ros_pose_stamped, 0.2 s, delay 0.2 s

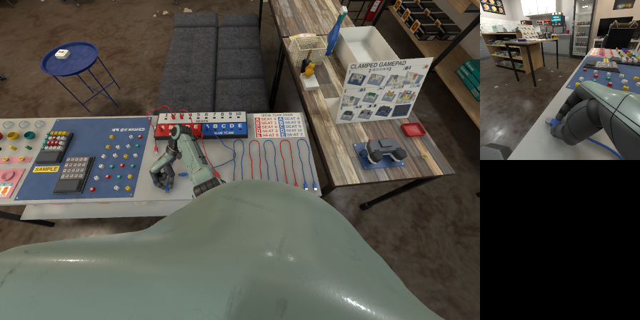R 319 415 18, -53 -22 -82, -39 92 0, 1, tips 21 41 149, 21 71 150, 8 52 89, -13 48 79. Base. Camera 92 14 861, 45 11 -88, 23 -97 0
pose: {position: {x: 0.3188, y: 0.4149, z: 0.0182}, orientation: {x: 0.190, y: -0.935, z: 0.060, w: 0.295}}
gripper: {position: 0.0014}
thumb: {thumb_x: 0.0210, thumb_y: 0.0410, thumb_z: 0.1488}
index: {index_x: 0.0214, index_y: 0.0707, index_z: 0.1497}
middle: {middle_x: 0.0076, middle_y: 0.0524, middle_z: 0.0889}
ring: {ring_x: -0.0134, ring_y: 0.0483, ring_z: 0.0789}
base: {forward: 0.0000, left: 0.0000, turn_left: 0.000}

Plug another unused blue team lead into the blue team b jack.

pose: {position: {x: 0.3179, y: 0.4149, z: 0.0169}, orientation: {x: 0.191, y: -0.935, z: 0.059, w: 0.294}}
gripper: {position: 0.0000}
thumb: {thumb_x: 0.0210, thumb_y: 0.0557, thumb_z: 0.1440}
index: {index_x: 0.0232, index_y: 0.0587, index_z: 0.1463}
middle: {middle_x: 0.0077, middle_y: 0.0520, middle_z: 0.0834}
ring: {ring_x: -0.0134, ring_y: 0.0483, ring_z: 0.0738}
